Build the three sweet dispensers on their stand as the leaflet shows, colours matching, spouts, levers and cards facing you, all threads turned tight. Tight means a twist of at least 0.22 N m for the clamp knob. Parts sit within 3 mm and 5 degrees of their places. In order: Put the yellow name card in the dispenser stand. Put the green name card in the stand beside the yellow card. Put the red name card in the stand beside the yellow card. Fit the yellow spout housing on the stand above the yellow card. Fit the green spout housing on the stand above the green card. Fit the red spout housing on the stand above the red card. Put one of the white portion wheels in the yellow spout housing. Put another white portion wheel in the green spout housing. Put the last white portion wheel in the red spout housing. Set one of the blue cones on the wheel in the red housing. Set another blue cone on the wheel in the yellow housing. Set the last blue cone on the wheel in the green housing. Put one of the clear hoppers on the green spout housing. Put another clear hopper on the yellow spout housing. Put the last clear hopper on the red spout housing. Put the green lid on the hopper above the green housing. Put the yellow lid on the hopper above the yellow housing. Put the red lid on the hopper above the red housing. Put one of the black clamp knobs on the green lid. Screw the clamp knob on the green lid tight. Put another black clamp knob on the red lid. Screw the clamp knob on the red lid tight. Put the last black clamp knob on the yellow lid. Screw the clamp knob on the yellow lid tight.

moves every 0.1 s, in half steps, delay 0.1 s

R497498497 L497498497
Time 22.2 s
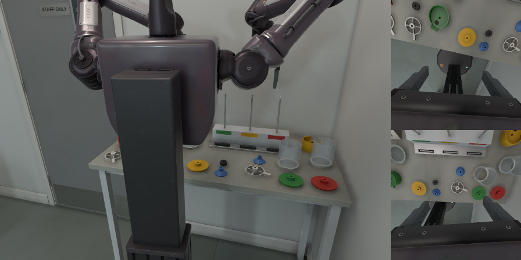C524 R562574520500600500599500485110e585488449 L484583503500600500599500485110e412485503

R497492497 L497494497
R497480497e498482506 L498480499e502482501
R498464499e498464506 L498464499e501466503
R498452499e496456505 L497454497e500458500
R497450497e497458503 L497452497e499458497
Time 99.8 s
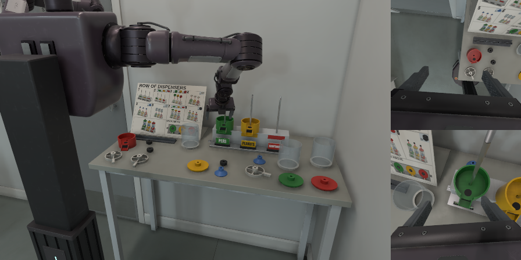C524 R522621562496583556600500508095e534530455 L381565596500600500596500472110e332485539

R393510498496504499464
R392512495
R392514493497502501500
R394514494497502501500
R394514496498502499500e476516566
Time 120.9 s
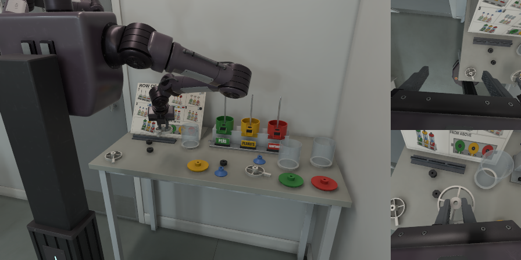C524 R463622542498583556600500503022e529551458 L381566597500600500596500472110e332485539

R596456522
R598456522500502500500
R598458522500502500500
R598460522500502500500
R597460524500502500500
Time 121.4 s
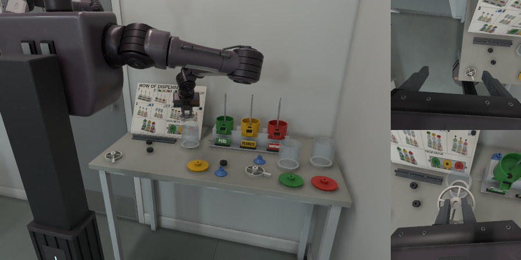C524 R490610548499583556600500502022e533538447 L381565597500600500596500472110e332485539

R597462524500504500500
R597462524
R598464522501502498500
R598462522
R598464522500502500500
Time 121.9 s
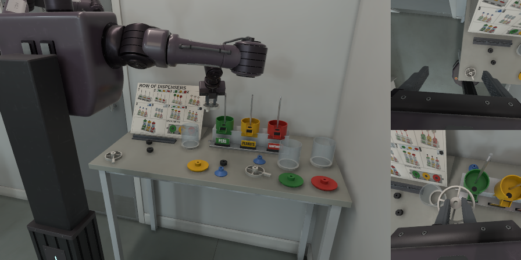C524 R519599555500583556600500499022e534533443 L381565597500600500596500472110e332485539

R598464522e501494528
R597466524501502498500
R597464524
R596468522500502500500
R587474519
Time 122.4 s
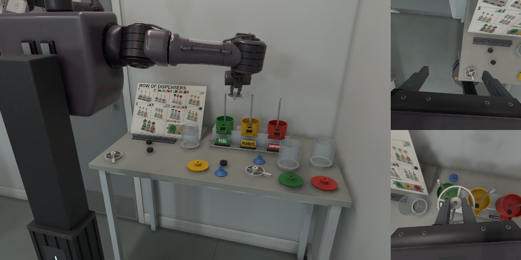C524 R547590562501583556600500498022e534532449 L381565597500600500596500472110e332485539

R573482516
R553492512501502498500
R534500507
R514502503
R501500498
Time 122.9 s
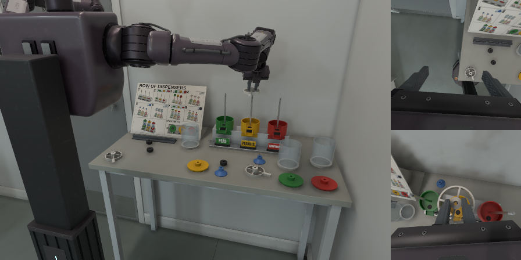C524 R566587567501583556600500497022e533532460 L381565597500600500596500472110e332485539

hold
hold
hold
hold
hold
R494496498
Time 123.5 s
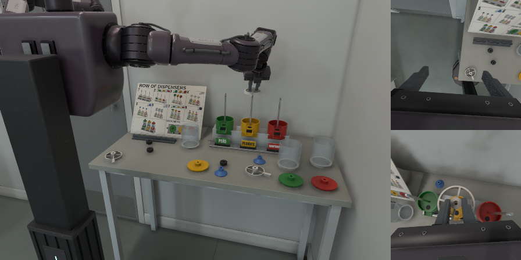C524 R567587567502583556600500497022e533532460 L381565597500600500596500472110e332485539

hold
hold
hold
R496502499500498500500
R496508499
R496512499
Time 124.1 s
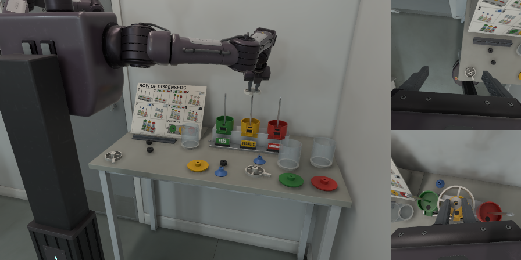C524 R566588567501583556600500498022e533532460 L381565597500600500596500472110e332485539

R496514499
R496516499
R497520497
R497520497
R496514499
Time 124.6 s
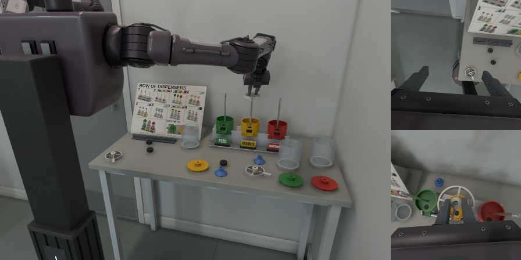C524 R566593567501583556600500498022e533534460 L381565597500600500596500472110e332485539

R494508498
hold
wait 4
R497496497
hold
hold
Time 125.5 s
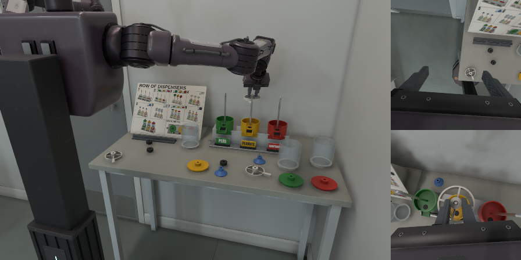C524 R566595567501583556600500498022e532534460 L381565597500600500596500472110e332485539

hold
R496524499
R496554499
R496576499
R497588497
R497590497
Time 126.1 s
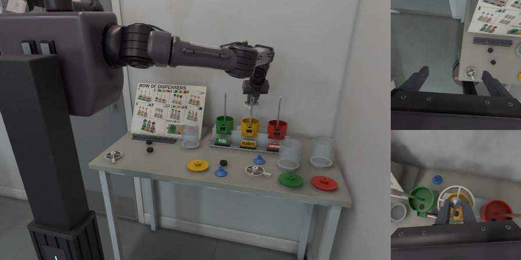C524 R566606567501583556600500498022e532538461 L381565597500600500596500472110e332485539

R497582497
R497562497
R495544496
R495528496
R497520497
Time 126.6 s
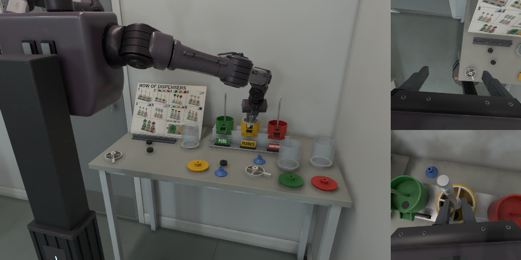C524 R566626567501583556600500498022e529546465 L381565597500600500596500472110e332485539

R497508497
R497500497
hold
hold
R496498499500494500500
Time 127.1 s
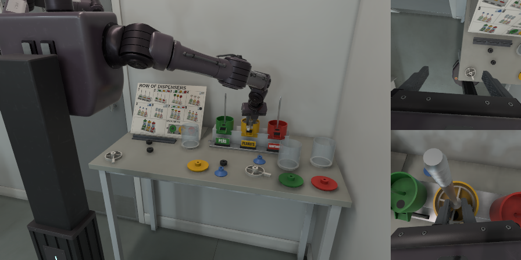C524 R566629567501583556600500498022e528547466 L381565597500600500596500472110e332485539

R494496498500488500517
hold
hold
hold
hold
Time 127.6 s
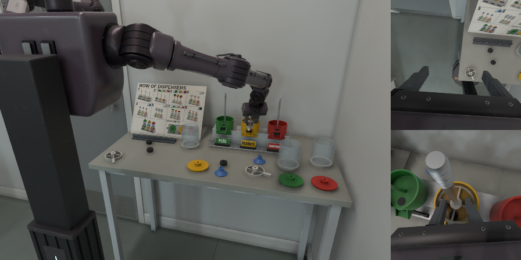C524 R566629567498583556600500503039e528547468 L381565597500600500596500472110e332485539

hold
R497494495500498500500
R498476482e508482488
R492458468
R457462458
R417480457500500500492
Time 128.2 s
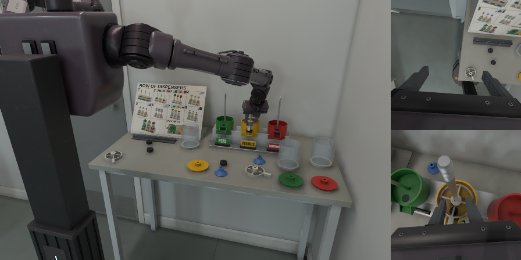C524 R566625564498583556600500504039e530543462 L381566597500600500596500472110e332485539

R398494466498498499500
R391502474496496501500
R389508478496496501500
R389512478496496501500
R390512476494494500500
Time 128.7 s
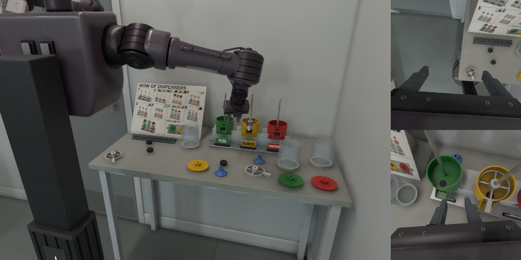C524 R539624555497584554600500506031e533540447 L381565597500600500596500472110e332485539

R391512474494494500500
R391512474494496500500
R390512476496496499500
R392512476496494499500e495516521
R394514477494494500500e495520528
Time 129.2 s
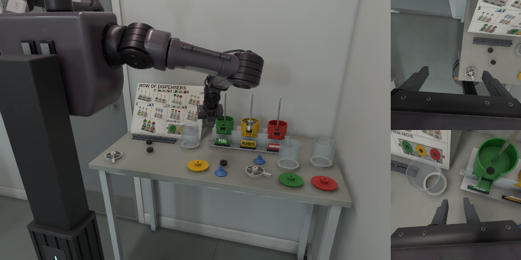C524 R509628549495587550600500510031e532542446 L381565597500600500596500472110e332485539

R393514479494496500500e490530535
R391514478494496500500e487536538
R391512478496496499500e482540540
R392514476496496499500e478542545
R392516476494494500500
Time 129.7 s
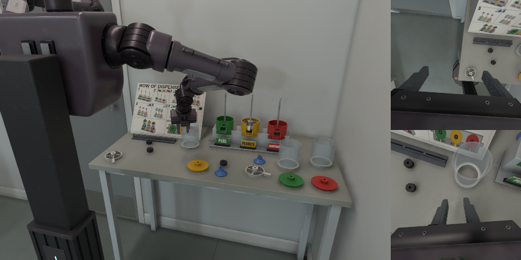C524 R479632543494589545599500514031e530550454 L381565597500600500596500472110e332485539

R393514479494494500500
R392516476494496498500
R392516476496496499500
R392516476496496501500
R394516475494496500500e435548561
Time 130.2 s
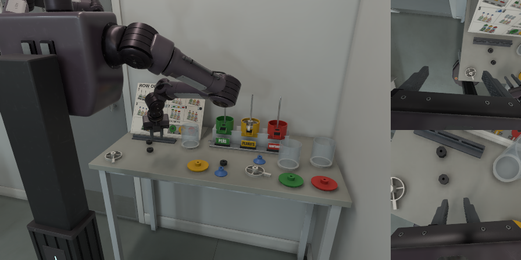C524 R449636537493591540598500519031e520564468 L381565597500600500596500472110e332485539

R396518478494496498500e427546560
R396518478494496498500e419546553
R394520477496496499500
R396520476496496499500
R410520478
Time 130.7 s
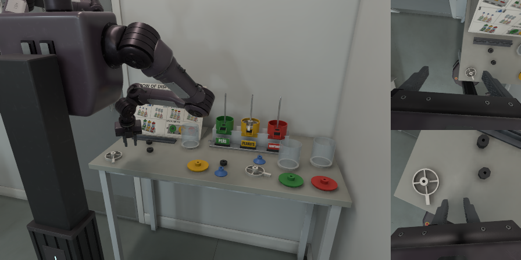C524 R420642532492593535597500522031e498577482 L380566597500600500596500472110e332485539

R424520483
R448520487e458508518
R469516492
R487508496
hold
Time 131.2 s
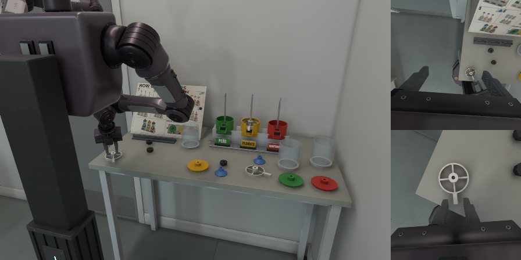C524 R401648528492594534597499523031e483583487 L380566597500600500596500472110e332485539

hold
hold
hold
hold
R503500499
R506502500
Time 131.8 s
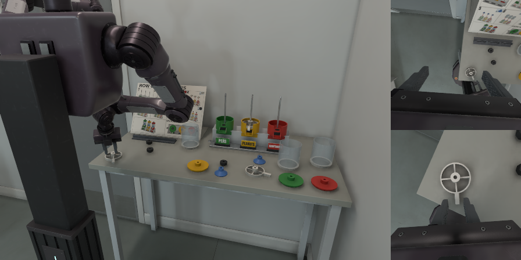C524 R400648528492594534597500523031e483583487 L380566597500600500596500472110e332485539

hold
hold
hold
R499518496
R499540496498498499500
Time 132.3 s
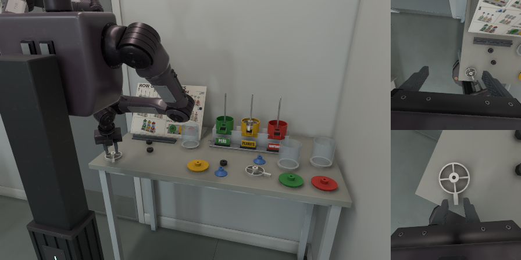C524 R401649528492594534597500523031e483582487 L380565597500600500596500472110e332485539

R503544497
R501536498
R501530498
R501522498
R503510497
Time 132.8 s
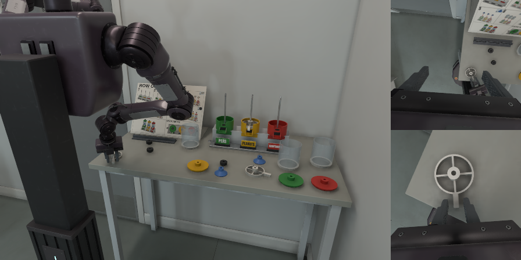C524 R401660528492594533597500524031e484581489 L380566597500600500596500472110e332485539

R503502497
hold
R501498498502500501469
hold
hold
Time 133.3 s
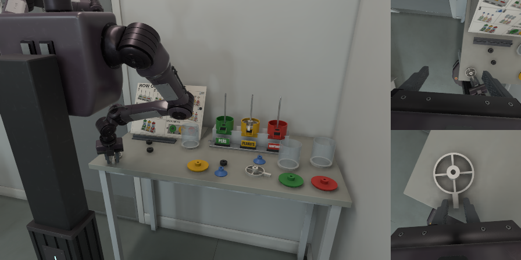C524 R401660528492594534597500524031e484581489 L380565597500600500596500472110e332485539

hold
hold
hold
hold
hold
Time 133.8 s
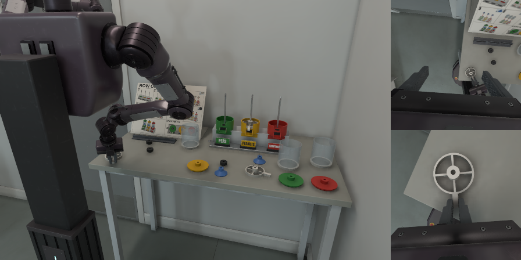C524 R401660528492594534597500524011e484581489 L380566597500600500596500472110e332485539

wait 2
R506482500e506496502
R515464501e513494498
R538450506e530492491
R563444513e547486486
R578442520e556478485
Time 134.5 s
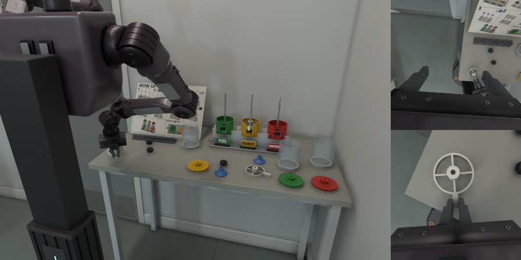C524 R407652529492594534597500524011e488579488 L380566597500600500596500472110e332485539

R585442522e558472486
R586442520
R586442520
R586444520
R587446523
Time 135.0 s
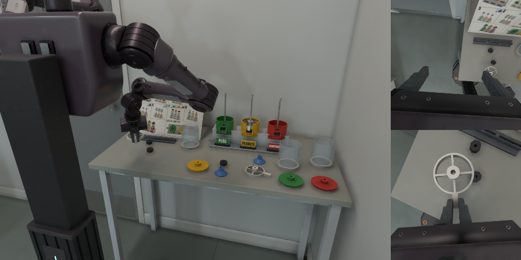C524 R430636535492594534597500524011e504572483 L380566597500600500596500472110e332485539

R588446521500502500500e554448482
R588444521500504500500e554434489
R587446523500510500500e550426489
R589446524500516500500e542428487
R588446521500518500500e540430482
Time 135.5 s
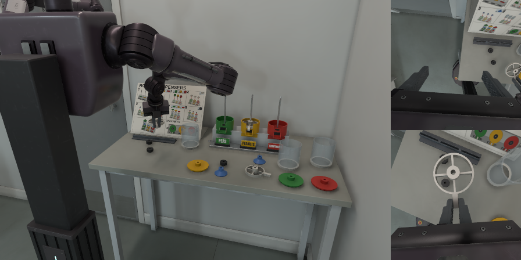C524 R455621542494594534598500519011e520556478 L381565597500600500596500472110e332485539

R588448521500518500500e530442479
R588448521500518500500e525448477
R590448522500518500500e523448476
R592448522500518500500e516460478
R589448524500518500500e512460483
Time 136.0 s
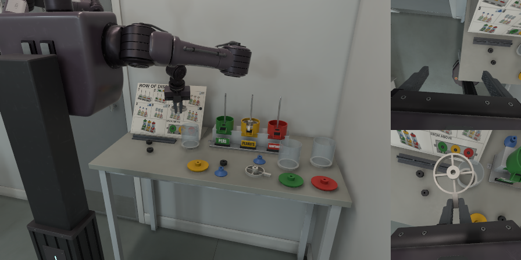C524 R480606549499594534600500501011e529539470 L381565597500600500596500472110e332485539

R589450524501518498500e511462485
R592452522501518498500e508462488
R590454522500518500500e504468493
R592454522500518500500e503470497
R594458523501518498500e501470504
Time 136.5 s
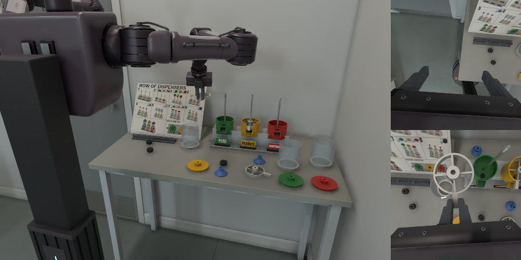C524 R506593556505594534599501484011e532528465 L381565597500600500596500472110e332485539

R592464522501518498500e497482509
R582476519500514500500e496490513
R568490517500508500500
R545506511
R521518505
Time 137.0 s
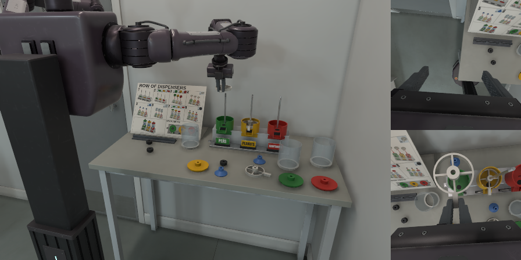C524 R529587562509594533596501472011e532523465 L381565597500600500596500472110e332485539

R506514500501500498500
hold
hold
hold
hold
R495498496
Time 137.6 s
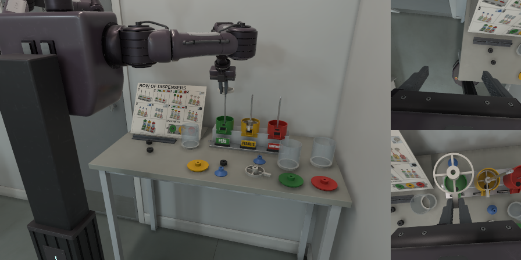C524 R531590562510594533596500472011e532524466 L381565597500600500596500472110e332485539

R494496498
R494496498
hold
R497498497
hold
R499502497
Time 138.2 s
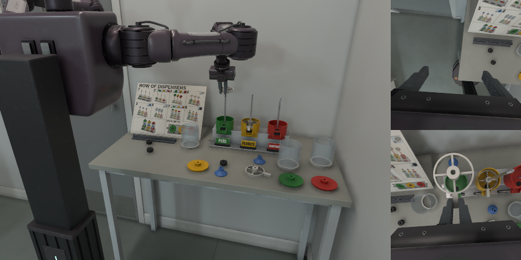C524 R531590562510594533596500472011e532524466 L381565597500600500596500472110e332485539

R499506497
R499510497
R497514497
R497516497
R496520499
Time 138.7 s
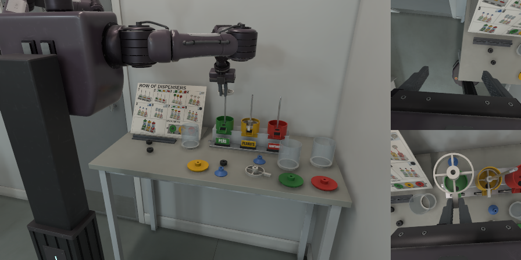C524 R531593562510594533596500472011e532525465 L381565597500600500596500472110e332485539

R498520499
R499518497
R499512497
hold
R497498497
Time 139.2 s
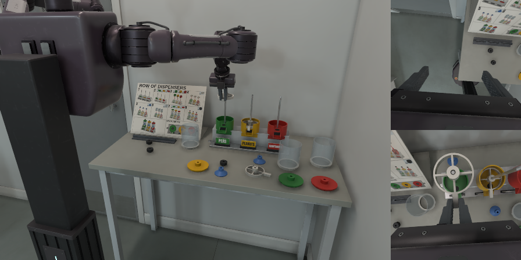C524 R531598562509594533596500472011e532527465 L381565597500600500596500472110e332485539

hold
hold
R496526499
R498556499
R499580497
R499592497
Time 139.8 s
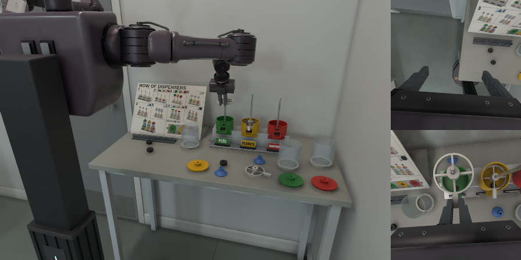C524 R531607562509594533596500472011e532529466 L381565597500600500596500472110e332485539

R497590497e492526516
R497580497
R497558497
R497540497
R496528499
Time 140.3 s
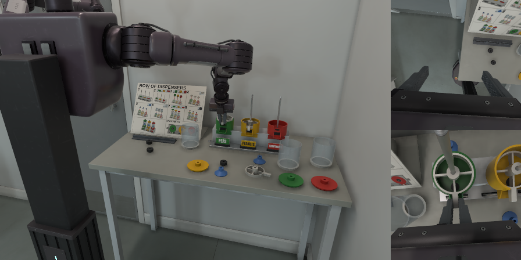C524 R531628562509594533596500472011e530536468 L381565597500600500596500472110e332485539

R499520497
R499510497
hold
R497500497
hold
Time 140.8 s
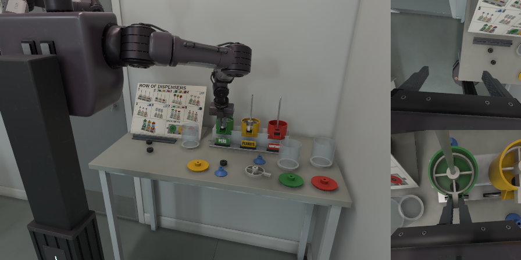C524 R531632562510594533596500472011e530538469 L381565597500600500596500472110e332485539

hold
hold
R497498497500500500513
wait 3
R497494495
R492484478
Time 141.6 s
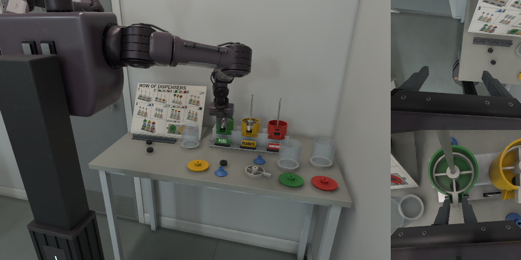C524 R531632562510594533596500472024e530538469 L381565597500600500596500472110e332485539

R488478460500494500500
R486488449497470501500
R482502446496442501500
R483514450494428500500
R487520456494426500506e502492501
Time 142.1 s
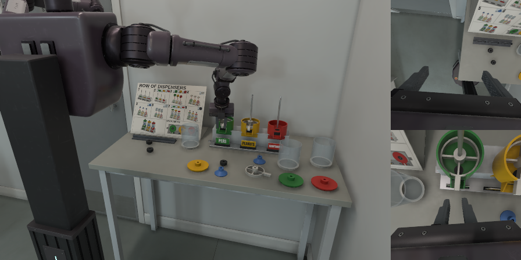C524 R528630551502594533600500495024e533535459 L381565597500600500596500472110e332485539

R488522460494424498500
R488520460495424496500
R489522458493424496500
R491524457495424496500
R491524459495424496500
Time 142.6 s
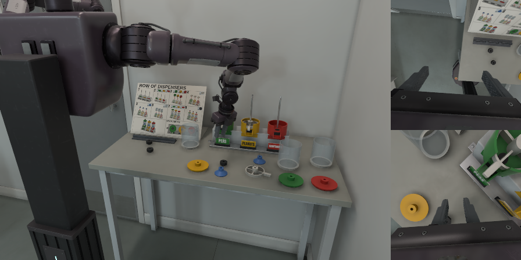C524 R525637540483596521578500563030e533534459 L381566597500600500596500472110e332485539

R493524460496426494500
R493524464497436495500e493496527
R495524465499448496500
R496520469501470496500
R494518473
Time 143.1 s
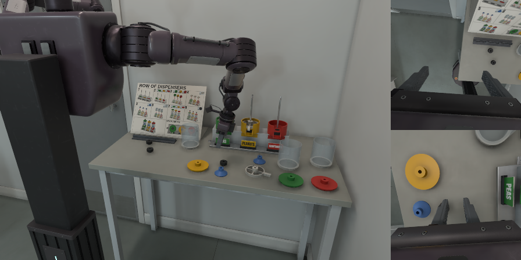C524 R524644530479598505525500597030e532534464 L381565597500600500596500472110e332485539

R497510484
R497500495500500500500
hold
hold
hold
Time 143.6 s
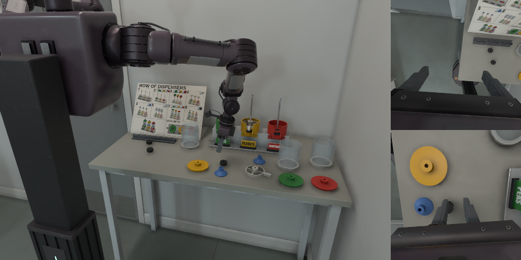C524 R523647526479598504520500598030e532534462 L381565597500600500596500472110e332485539

hold
B502498496
B509493483
B517486467
B525480452
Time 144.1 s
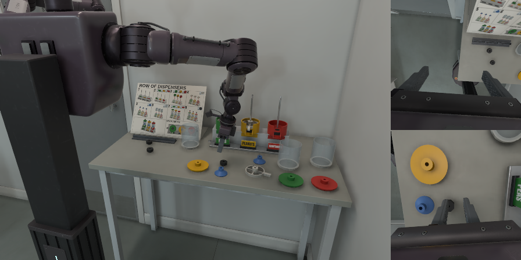C524 R525646525480598505522500597030e534534461 L384565598501600500595499470110e336485542

B530475442
B533472436
B532472437
B529475443
B523481453
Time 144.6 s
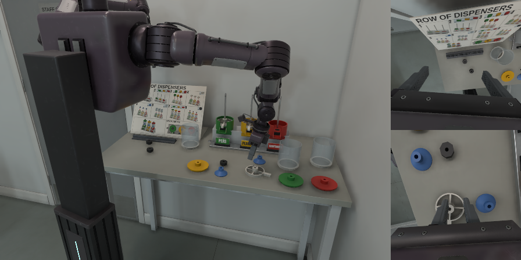C524 R560647507481598509543501590030e552535442 L439566610500600499586500449110e377485565

B515487468
B507494485
hold
hold
hold
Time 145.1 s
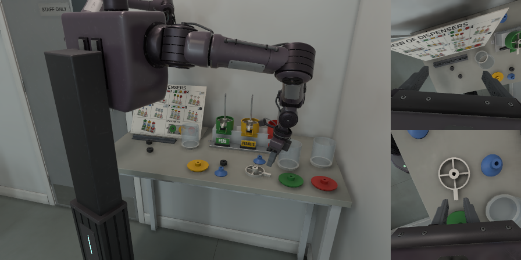C524 R573647494482598511552500585030e559534430 L463565609500600500581500441110e397485572

hold
hold
hold
hold
hold
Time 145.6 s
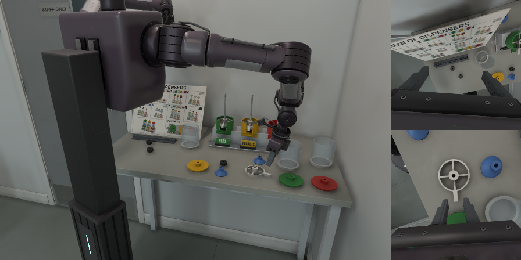C524 R573647495482598511552500585030e559534431 L463565609500600500581500441110e398485572

hold
R496522501
R500546500
R501552498
R498546499501502498500
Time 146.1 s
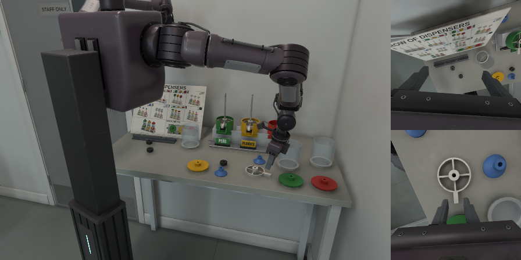C524 R573652495482598511552500585030e559537434 L462565609500600500581500441110e397485572

R496534499
R496522499
R496510499
hold
hold
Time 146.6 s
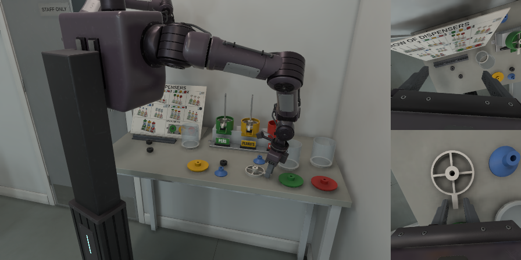C524 R573661495483598511553500585030e558542437 L462565609500600500581500441110e397485572

R498498499500500500470
hold
hold
R496498499
hold
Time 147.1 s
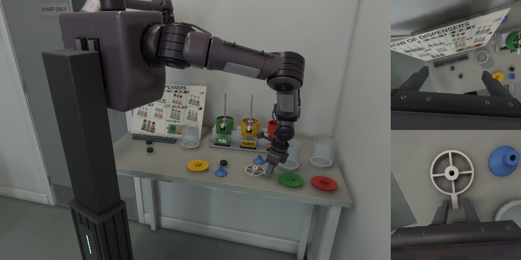C524 R573661495482598511553500585023e558542437 L462565609500600500581500441110e397485572

hold
hold
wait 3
R498480499
R499458502
R502434507
